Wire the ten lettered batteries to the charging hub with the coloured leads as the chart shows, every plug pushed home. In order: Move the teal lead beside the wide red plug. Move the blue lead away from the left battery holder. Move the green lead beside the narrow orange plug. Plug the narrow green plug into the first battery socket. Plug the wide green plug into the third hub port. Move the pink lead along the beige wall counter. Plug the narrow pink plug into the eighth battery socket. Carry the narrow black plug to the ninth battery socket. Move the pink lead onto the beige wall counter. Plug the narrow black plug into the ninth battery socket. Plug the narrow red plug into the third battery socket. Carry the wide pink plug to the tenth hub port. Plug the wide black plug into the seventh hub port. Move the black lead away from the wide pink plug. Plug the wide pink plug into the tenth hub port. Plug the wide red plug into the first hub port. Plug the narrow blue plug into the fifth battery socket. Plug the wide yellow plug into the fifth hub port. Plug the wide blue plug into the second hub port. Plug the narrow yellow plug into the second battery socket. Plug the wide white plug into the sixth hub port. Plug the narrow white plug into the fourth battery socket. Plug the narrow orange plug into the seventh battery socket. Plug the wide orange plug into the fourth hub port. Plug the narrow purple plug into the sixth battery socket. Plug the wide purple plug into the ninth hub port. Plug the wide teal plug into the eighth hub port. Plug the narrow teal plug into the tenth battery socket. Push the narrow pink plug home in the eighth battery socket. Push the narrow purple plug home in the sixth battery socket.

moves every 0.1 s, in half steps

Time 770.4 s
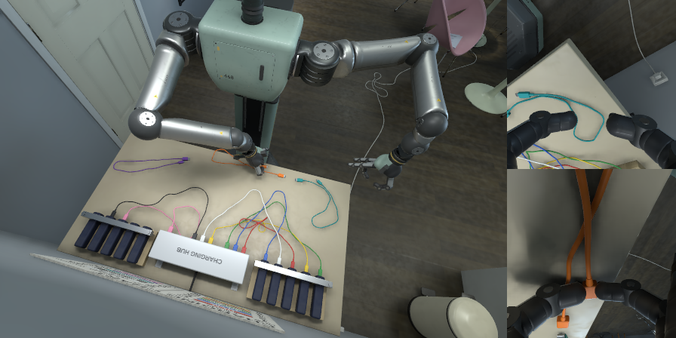C562 R527743383542590505502494600007t500486629i523585643m500511630r477589640e430645364 L630710350480597486558500418025t500522629i523397629m500480631r477400631e649622431

R500498502
hold
R500496502
hold
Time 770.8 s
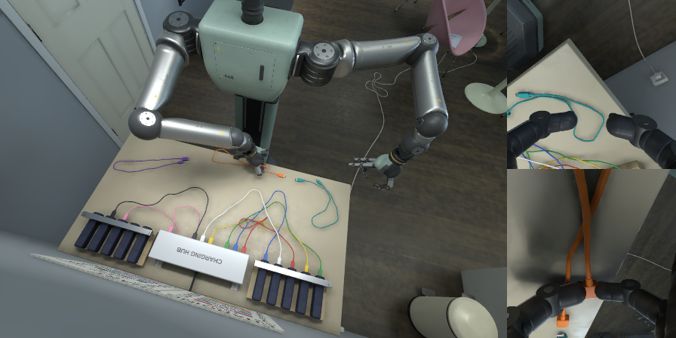C562 R527742383542590505502494600007t500486629i523585643m500511631r477587641e430644364 L630710350480597486558500418025t500522629i523397629m500480631r477400631e649622431

R498496502
R498494502
hold
hold
R500498502
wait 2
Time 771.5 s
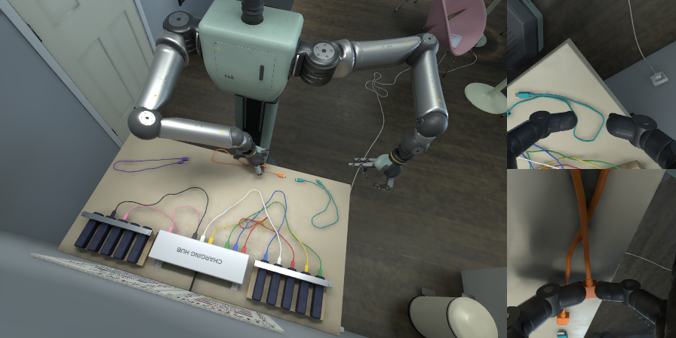C562 R527742383542590505502494600007t500486629i523585642m500510631r477587641e430644364 L630710350480597486558500418025t500522629i523397629m500480631r477400631e649622431

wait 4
Rt500519487i500507495m500473479r500508494
Rr500509493
Rr500510493
Ri500507495m500472478r500512490
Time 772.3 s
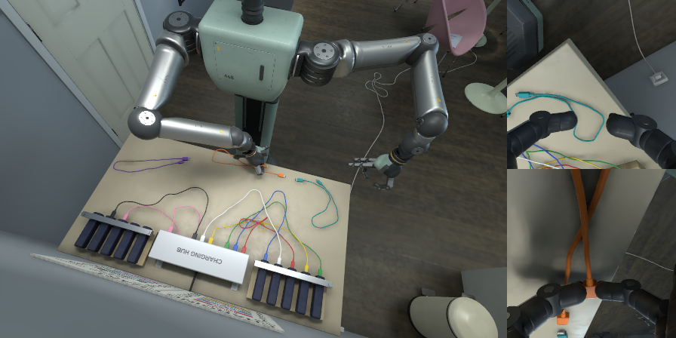C562 R527742383542590505502494600007t500486629i523587641m500511631r477596635e430644364 L630710350480597486558500418025t500522629i523397629m500480631r477400631e649622431

hold
Ri500507495
Ri500507495
hold
